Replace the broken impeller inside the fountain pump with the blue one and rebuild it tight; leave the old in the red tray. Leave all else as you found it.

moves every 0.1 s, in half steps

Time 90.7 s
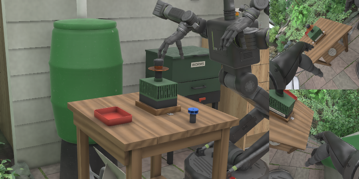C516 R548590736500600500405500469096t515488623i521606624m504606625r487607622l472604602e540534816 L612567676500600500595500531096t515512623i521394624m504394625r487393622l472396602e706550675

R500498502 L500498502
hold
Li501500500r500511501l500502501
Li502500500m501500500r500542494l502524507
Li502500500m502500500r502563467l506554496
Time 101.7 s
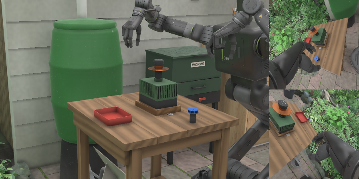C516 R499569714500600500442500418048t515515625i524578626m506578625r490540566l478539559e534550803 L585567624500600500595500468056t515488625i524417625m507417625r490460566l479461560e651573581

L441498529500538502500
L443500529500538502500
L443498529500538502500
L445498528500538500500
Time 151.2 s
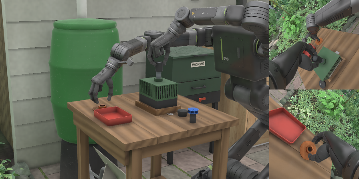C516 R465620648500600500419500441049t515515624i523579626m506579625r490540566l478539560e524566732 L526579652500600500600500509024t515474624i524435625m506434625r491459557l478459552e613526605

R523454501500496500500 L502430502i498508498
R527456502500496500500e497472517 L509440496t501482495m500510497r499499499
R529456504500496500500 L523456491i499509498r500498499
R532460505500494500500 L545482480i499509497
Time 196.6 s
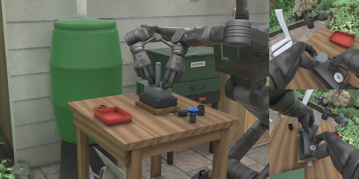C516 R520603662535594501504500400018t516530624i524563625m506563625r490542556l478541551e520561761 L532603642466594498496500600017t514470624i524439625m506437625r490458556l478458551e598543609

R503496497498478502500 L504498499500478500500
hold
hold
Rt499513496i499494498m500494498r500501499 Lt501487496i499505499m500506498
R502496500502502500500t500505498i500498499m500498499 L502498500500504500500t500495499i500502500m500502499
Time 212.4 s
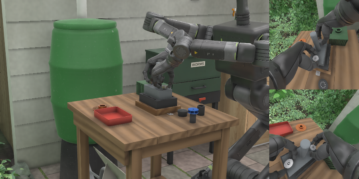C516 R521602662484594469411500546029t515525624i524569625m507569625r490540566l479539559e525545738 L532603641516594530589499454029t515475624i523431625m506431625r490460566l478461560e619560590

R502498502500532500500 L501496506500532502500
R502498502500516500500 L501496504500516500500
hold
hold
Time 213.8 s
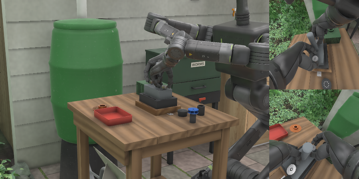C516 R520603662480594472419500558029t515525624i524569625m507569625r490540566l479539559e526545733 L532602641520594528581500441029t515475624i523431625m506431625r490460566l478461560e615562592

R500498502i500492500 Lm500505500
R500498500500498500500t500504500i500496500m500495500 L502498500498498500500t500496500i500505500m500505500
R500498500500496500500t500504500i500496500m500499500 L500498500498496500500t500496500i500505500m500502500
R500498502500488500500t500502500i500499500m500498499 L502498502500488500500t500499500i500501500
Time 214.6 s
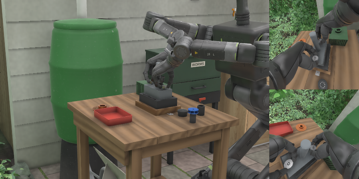C516 R520603662488594469407500537018t516530624i524562625m506563625r490540563l479539557e524544741 L532603641513594531593499464018t515470624i524437625m506436625r490460563l479461557e621559589

R497496503500426500500r500500497 L504498501500426502500i498509497r500500497l501500497
R497496503498424500500t500510497i499495498m500494498r500500497l500500498e488508588 L504498501500426502500r500500497e524446497
R497496503498426500500t500513496i499494498r500500497l500500498 L507498503500426500500r500500497l500500498e509464502
R497496503498426500500l500501498 L507498503500424498500
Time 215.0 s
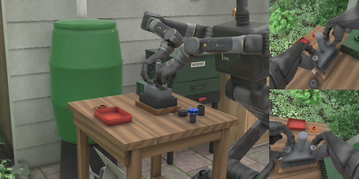C516 R520603662504594466401500487018t516530624i523562625m506563625r490540560l479539554e522546757 L532603641496594533599500512018t515469624i524437625m506436625r490460560l479461554e627550588

R498498500500422500500r500501497l500501498 L505498503502420500500r500499497l500500498
R498498500500418498500t500515495i499494498m500493497 L505498503500416502500
R498498498500418498500l500501499 L505496503500416502500
R498498498500420498500t499514496i499493498r499501499l500501499 L505496503500420500500t502485496r499499499l500499499
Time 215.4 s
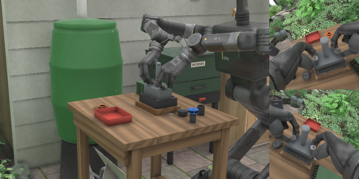C516 R520603662522594474422500437017t516531624i523562625m506564625r491541557l479540552e522550769 L533603641478594526578501563018t515469624i524437625m506436625r490460557l479461553e621547591

R498498498500424500500 L505498503500422500500
R497496497500424500500r500501499l500501499 L505498503500422500500e431482550
R497498497500424500500e491556475 L503498503500424500500r500498499l500499499
R499498496500426498500 L503498503500426500500e433482561
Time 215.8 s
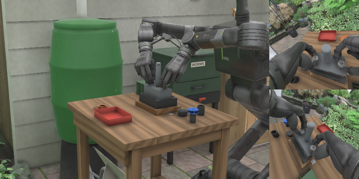C516 R520603662531594488464501407018t515530624i523562625m506563625r490542556l478542551e520556769 L533603642468594512536500593018t515470624i524437625m506436625r490458556l478459552e607544600

R499496496500430498500 L503498503500432500500
R501496496500440498500i499494498m500493498r499501500 L503498503500442500500
R503496497498454500500 L502498502500454500500e465504536
R503496497500470500500 L502498502500470500500
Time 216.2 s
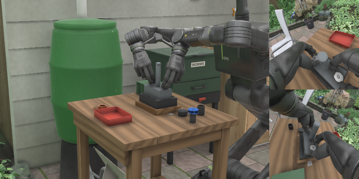C516 R520603662534594501504500400018t516530624i523562625m506563625r490543556l478542551e520564761 L532603642466594498496500600018t515470624i524437625m506436625r490457556l478459551e598544610

R502496500500484500500 L502496502500486500500
hold
hold
hold
Rt498515495
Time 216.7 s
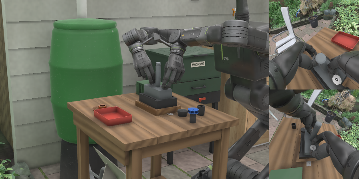C516 R520603662534594503511499401018t515530624i523562625m506563625r490543556l478542551e519564759 L532602642466594496489500599018t515469624i524437625m506436625r490457556l478459551e596544612

L504498499
L504496499
hold
L504496499
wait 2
R502496500502502500500t499508498i500497499m500496499 Lt501491498i499505499m500504499
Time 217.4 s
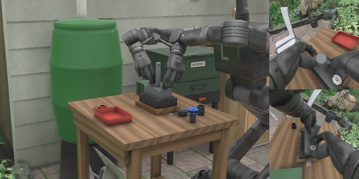C516 R520603662534594503511499401017t515530624i523562625m506563625r490543556l478542551e519564759 L532602642466594496490500599018t515470624i524437625m506436625r490457556l478459551e596544611

R502496500502504500500t500501500i500499500m500499500 L504496499500502500500t500499500i500501500m500501500
R502496500502512500500t500499500i500501500m500501500 L504496499500512500500t500501500i500499500m500499500
R502498502500524500500t500499500i500502500m500502500 L503498497500524500500t500501500i500499500m500498500
R503498503500540500500t500499500i500502500m500502500 L503498497500540500500t500502500i500498500m500498500
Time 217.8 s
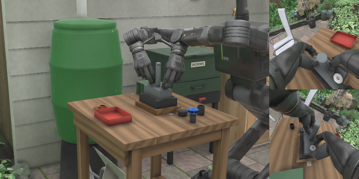C516 R519602662534594501503500400021t515528624i524563625m506565626r490543556l478542551e519564761 L533602642466594499497500600022t515472624i524435625m506435625r490457556l478459551e598544609

R503498503502554500500t500498500i500503500m500503500e503472542 L503498497500554500500t500502500i500497500m500497500e544492458
R503498503502566500500 L501498496500566500500t500502500
R505498503500574500500 L501498494500572500500t500502500i500498500r500500503l500500502
R507498505500576500500i500501500m500501500r500499502l500499501 L501496494500576500500m500499500r500501504l500501503e571508442
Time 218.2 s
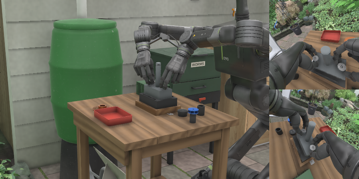C516 R519603663531594487462500408026t515526624i524566625m506568626r490543556l478542551e520557769 L533602641469594512538500593026t515474624i524432625m506432625r490457557l478459551e608543600

R507498503500576500500t500499500i500502500r500499504l501497503e504472511 L501496496500576502500i500499500r500502507l501502506
R505498503500576500500m500501500l500499504 L500496498502576502500t500501500
R504498501500580500500r500499506l500499503 L500500498502578500500r500499503l500500503
R504496501500582500500l501499505 L497500497500580500500r500500502l500500502e551516471
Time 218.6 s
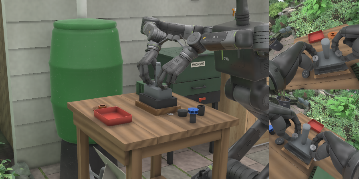C516 R520603663523594475425500433028t515525624i524568625m506569626r490542560l478540554e521552770 L533602641477594525575500566028t515475624i524432625m506431625r490459563l479461557e621546591

R504496501498584500500r500499505l501499504 L497498497500582500500r500500502
R504496501498582500500r500500502l501500503 L498496498500580500500
R504498501500576500500r500500501 L498498498500576500500r500501501l501500501
R506500501502576500500r500500501l500500501 L496498499500574500500r500501501
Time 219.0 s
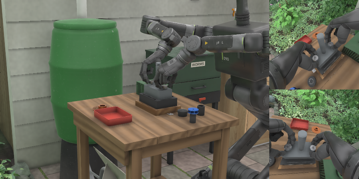C516 R520602662504594465401500489028t515525624i524568625m506569626r490541565l479539559e521550758 L533602641497594533599499511028t515475624i524432625m506431625r490459565l478461559e627549588

R506500501502574500500e511482410 L496498501500574500500
R506498501502574500500 L497498503500574500500
R504496501502568500500e519486418 L499498504500568502500
R506498501500560500500 L499496504500560502500
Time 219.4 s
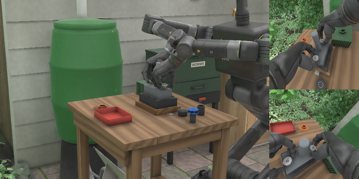C516 R520602662487594468407500537028t515525624i524568625m506569626r490540566l478539559e523547741 L532602641513594531593499463028t515475624i524432625m506431625r490460566l479461559e621558589

R504498501500546500500e515496448 L501496506500548502500
R502500502500532500500e512494463 L501498506500534500500
hold
hold
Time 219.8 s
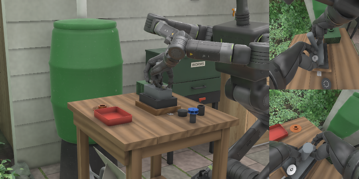C516 R520602662480594472419500559028t515525624i524568625m506569626r490540566l478539559e526546733 L532602641520594528581500441028t515475624i524432625m506431625r490460566l479461559e616561592

hold
Rt500504500i500497500m500495499 L500498502500500500500t500495500i500505500m500504500
R502498502500500500500t500505500i500496500m500494499 Lm500505500
Rm500495500 Lt500495500i500506500m500505500
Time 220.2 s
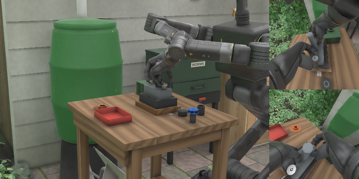C516 R520602662480594472419500559022t515528624i524566625m506565625r490540566l478539559e526546733 L532602641520594528581500441022t515472624i524435626m506434626r490460566l479461559e616561592

Rt500499500i500496500m500498500 Lt500496500i500505500m500500499
Ri500496500m500501500 Lt500496499i499502499m500502499
Ri500496500 Lt501492497i499503498m500504498r500500498l500500498
Rt500505499i499500500m500497499r500500499 Lm500505499r500500497
Rt501510498i499498499m500495499r500500497l501501498 Lt501492498i499504499r500500497l501500497
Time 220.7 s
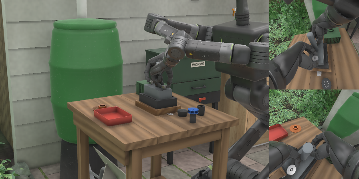C516 R520602662480594472419500559021t515528624i524563626m506565625r490540566l478539559e526546733 L532602641520594528581500441019t515470624i524437625m506435625r490460564l479461558e616562592

R500498502500496500500t500506499i499499499m500496499 L502498500500496500500r500500497
R500498502500484500500t500506499i500497499r500500497l501500497 L502498500500484500500r500500497l501499498
R501498504500470500500t500507498m500496498r500500497l500500498 L504498499498470500500r500500497l500500498
R499498504500456500500l500500498 L504498499498454500500t501491498i499505499m500505498r500500497l500500498e534472485
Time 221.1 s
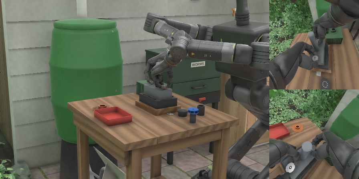C516 R520602662483594471414500550019t515529624i524563625m506564625r490540562l479539556e525546736 L532602641517594529586500450019t515470624i524436625m506435625r490460561l479460555e618561590

R499498504500444500500r500500497l500500498 L504498499498442500500t501490498i499506499m500506498l500500498
R497498503500434500500l501501498e484498579 L506498499500434500500t501489497i499507498r500499497l500499498
R497500503500428500500r500501497l501501498 L506500499500428500500l500499498
R497498503500426500500t500508498i499496499m500495499r500501497l500501498 L506500501500428500500
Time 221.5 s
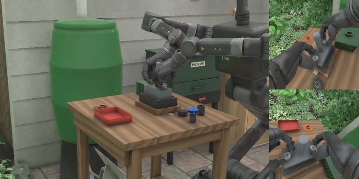C516 R520603663497594466400500510019t516529624i524563625m506564625r490541559l479540554e522546750 L533602641503594534600500490018t516469624i524436626m506435625r490459557l479460552e626552588

R496498501500428498500t500510498i499495499l500500498e493512581 L506500501500428500500r499499499l500499499e509472502
R496498501498426498500t499511497m499494498r500501498l500501498 L506500501500426500500
R496498499500422498500l500501499 L506500501500420500500t500491497r500499499l500499499
R498500498500420500500r500501499 L507498503500418500500t500490497r500498499
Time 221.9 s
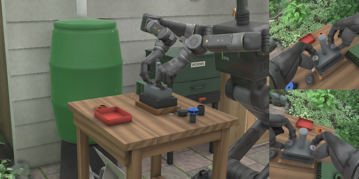C516 R520602663512594468406500466018t516530624i524563625m506563625r490542557l479541551e521549765 L533602641489594532594500533018t516469624i524436625m506435625r490459557l478459551e625547589

R498500498500418500500e502512538 L505498503500418500500
R498498498498422498500 L505498503500420500500
R497496497500424498500 L505496503500422500500
R497496497500426498500 L505496503500424500500e431482551
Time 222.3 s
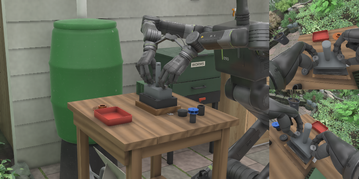C516 R520602663528594481442501419018t515530624i524563625m506563625r490542556l478542551e521552771 L533602641472594520558500581018t516469624i524437625m506436625r490457556l478458551e614545595

R499496496500422500500 L505494503500422500500
R499494496498426500500 L505494503500426500500e432478566
R501494496498430498500 L503494503500430500500
R503492495500442498500 L503494503500442500500
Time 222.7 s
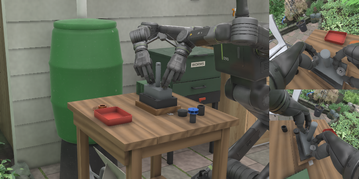C516 R519602662533594494483500402018t515530624i524563625m506564625r490542556l478542551e520560765 L533602642466594506517500599018t516470624i524437625m506436625r490457556l478458551e602541607

R503492495500454498500 L505496503500456500500
R503494497500472500500 L504496501500474500500t500490497i499505498e479500525
R504496499500486500500 L504498501500488500500t500493498i499504499m500503499
Lt500492498
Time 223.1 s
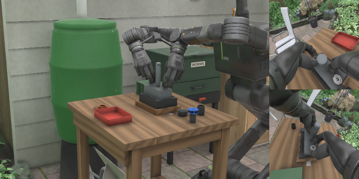C516 R519602662534594503510500401018t515530624i524563625m506564625r490542556l478542551e520562759 L533601642466594496490500599018t516470624i524437625m506436625r490457556l478458551e597541612

Lt499492498
Rt500508498i499497499m500495498r499501499 L502498500t499492498
Rt500506499m501496499 Lt499491497i499506498m500504498
Lt500490497m500505498
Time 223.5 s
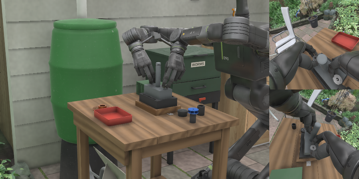C516 R520601662534594504511500401019t514530624i523563625m506564625r490543556l478542551e520562759 L533601642466594496489500599018t515470624i524437625m506436625r490457556l478458551e597541612

Rt500507498i500498499 Lt499493499i499505499m500504499
Li499504499
R504496499
R503496497 Lt500492498
